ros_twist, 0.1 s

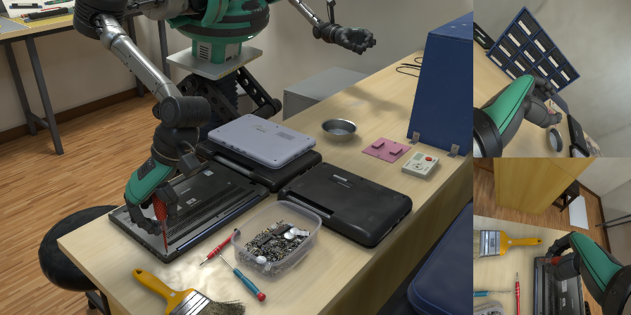R 321 -669 93, 9 21 -97, -68 -71 -22, 10, tips 16 33 124, 24 58 125, 6 57 125, -10 44 56, -22 42 50. L 363 211 207, 37 -93 -2, -93 -36 -3, 42, tips 15 -18 124, 23 -75 126, 6 -75 125, -10 -40 66, -21 -39 60. Base. Camera 765 -1092 584, -47 72 -51, 84 54 -2

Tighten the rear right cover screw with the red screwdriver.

right_twist: {linear: {x: 0.000, y: -0.010, z: 0.000}, angular: {x: -0.01, y: -0.02, z: 1.96}}
right_gripper: {position: 0.001}
right_thumb: {thumb_x: 0.000, thumb_y: 0.000, thumb_z: 0.000}
right_index: {index_x: 0.000, index_y: 0.000, index_z: 0.000}
right_middle: {middle_x: 0.000, middle_y: 0.000, middle_z: 0.000}
right_ring: {ring_x: 0.000, ring_y: 0.000, ring_z: 0.000}
right_little: {little_x: 0.000, little_y: 0.000, little_z: 0.000}
left_twist: {linear: {x: 0.000, y: 0.000, z: 0.000}, angular: {x: 0.00, y: 0.00, z: 0.00}}
left_gripper: {position: 0.042}
left_thumb: {thumb_x: 0.000, thumb_y: 0.000, thumb_z: 0.000}
left_index: {index_x: 0.000, index_y: 0.000, index_z: 0.000}
left_middle: {middle_x: 0.000, middle_y: 0.000, middle_z: 0.000}
left_ring: {ring_x: 0.000, ring_y: 0.000, ring_z: 0.000}
left_little: {little_x: 0.000, little_y: 0.000, little_z: 0.000}
cmd_vel: {linear: {x: 0.000, y: 0.000}, angular: {z: 0.00}}
